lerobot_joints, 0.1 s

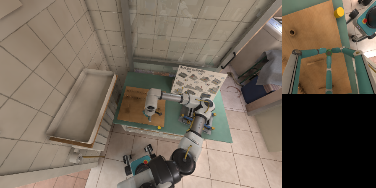R joints 87 61 -77 123 -93 96 138, 417 -203 72, 0 -1 -100, -23 97 -1, 16, tips 0 -15 198, 12 7 199, -12 7 199. Torso joints 240. Base. Camera 164 -33 986, 47 -18 -86, -36 -93 0
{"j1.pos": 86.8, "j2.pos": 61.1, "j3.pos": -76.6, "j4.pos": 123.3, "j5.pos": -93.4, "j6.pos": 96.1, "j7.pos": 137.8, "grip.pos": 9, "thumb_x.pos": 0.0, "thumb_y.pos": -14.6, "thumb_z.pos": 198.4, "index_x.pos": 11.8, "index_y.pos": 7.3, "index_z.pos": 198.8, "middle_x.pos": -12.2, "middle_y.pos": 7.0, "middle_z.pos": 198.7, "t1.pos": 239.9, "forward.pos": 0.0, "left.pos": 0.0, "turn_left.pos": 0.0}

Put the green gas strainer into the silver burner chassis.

{"j1.pos": 92.2, "j2.pos": 63.6, "j3.pos": -74.0, "j4.pos": 123.8, "j5.pos": -86.7, "j6.pos": 100.6, "j7.pos": 137.6, "grip.pos": 1, "thumb_x.pos": 0.0, "thumb_y.pos": -5.6, "thumb_z.pos": 195.1, "index_x.pos": -0.4, "index_y.pos": 0.1, "index_z.pos": 194.5, "middle_x.pos": -0.4, "middle_y.pos": 0.0, "middle_z.pos": 194.3, "t1.pos": 241.5, "forward.pos": 0.1, "left.pos": 0.1, "turn_left.pos": 0.0}
